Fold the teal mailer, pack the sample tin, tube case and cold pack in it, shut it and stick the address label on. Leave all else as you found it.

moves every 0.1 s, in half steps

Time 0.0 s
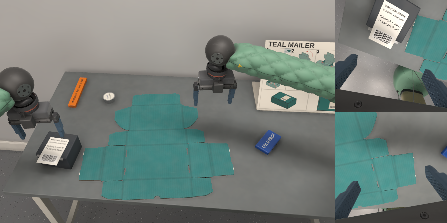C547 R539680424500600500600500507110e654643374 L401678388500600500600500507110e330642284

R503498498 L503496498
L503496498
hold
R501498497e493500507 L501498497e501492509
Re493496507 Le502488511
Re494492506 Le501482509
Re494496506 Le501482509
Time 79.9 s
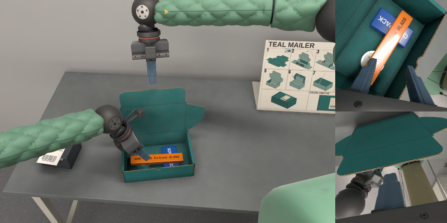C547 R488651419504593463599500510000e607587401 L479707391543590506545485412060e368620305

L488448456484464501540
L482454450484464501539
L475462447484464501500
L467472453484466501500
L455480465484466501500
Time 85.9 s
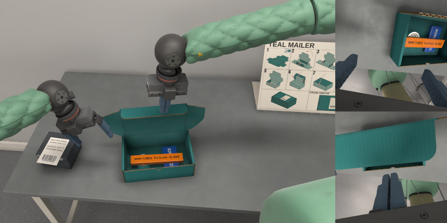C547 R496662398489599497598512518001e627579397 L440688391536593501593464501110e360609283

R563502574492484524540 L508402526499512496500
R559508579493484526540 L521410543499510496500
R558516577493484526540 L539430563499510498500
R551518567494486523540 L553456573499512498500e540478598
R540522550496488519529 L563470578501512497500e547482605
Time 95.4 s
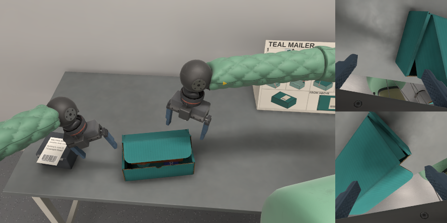C547 R512681394490599494587506451110e646622399 L441705390533594503594467510110e360617283

R473498503491534489500 L510556501
R472496504491536489500 L510530501
R471500503493536490500
R472502501493536490500 L502498499
R471502500493536490500
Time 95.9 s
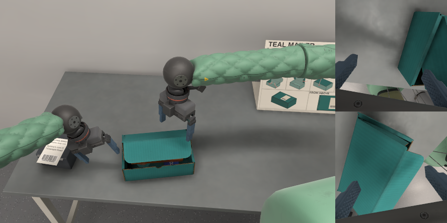C547 R505682395497599488567493426110e634622402 L442711390533594503594467510110e360620285

R472500501491536489500 L503496498
R473500503491536489500e452500507
R472502501491536489500
R472502501493536490500
R472502501493536490500
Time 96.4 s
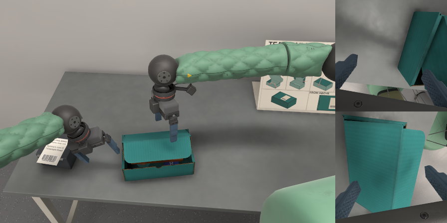C547 R497683396501598480538481409110e623621403 L442711390533594503594467510110e360620286

R471500503493536490500
R469500501492536488500
R472502501492534491500
R481500500494524494500
hold
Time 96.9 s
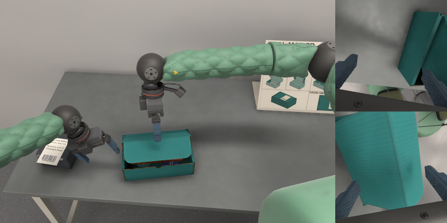C547 R490683397503596473510473404110e615622404 L442711390533594503594467510110e360620286

hold
hold
hold
hold
hold
R502496496 L501496497
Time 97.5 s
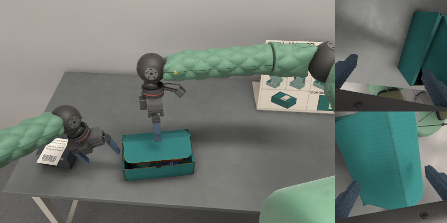C547 R490683397503596474511474404110e615622404 L442711390533594503594467510110e360620286

L501496497
hold
hold
R502540489497502499500 L512522507502500499500
R503578479496504498488 L520546513
R503578479496502498500 L518552512
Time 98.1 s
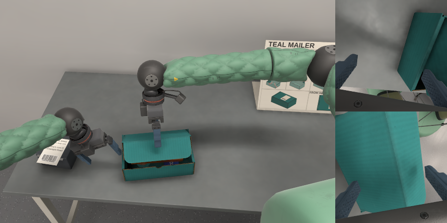C547 R490692395503596472509472404110e614627404 L444716391534594504593466510110e361622288

R501542487500500500481 L508536504
R502520492508500502500 L503518498500500500500
R502512496517500503492
R501512502521500503500
R502512506523500502491
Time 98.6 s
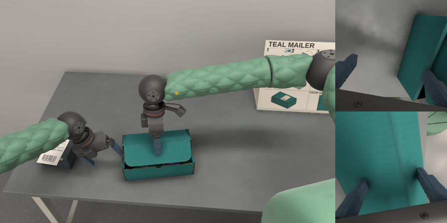C547 R490699393502598481509481402083e614629404 L444719393537593504592463509110e362624289

R502512506523500502500 L499512496
R502512506523500502491
R502512506523500502500e491490501
R502510506523500502500e491490501
R502508506521500503500e491490501
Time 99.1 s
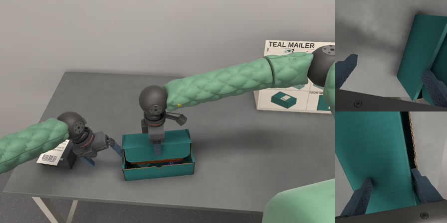C547 R490702395500600501510501400066e614625404 L445719393537593504592463509110e362624289

R502510506518500502500
R502512503520500501500
R502514496523500502500
R502516492521500503500
R503516491518500502503
